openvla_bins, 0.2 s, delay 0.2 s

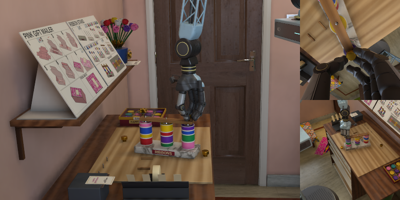R 163 61 1706, 5 97 24, 75 -19 63, 13, tips 0 -17 175, 30 18 178, 0 20 178, -30 0 174. Camera 680, -4 -97 -25

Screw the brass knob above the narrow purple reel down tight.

125 128 128 131 198 146 0 128 128 128 128 128 128 128 128 128 128 128 128
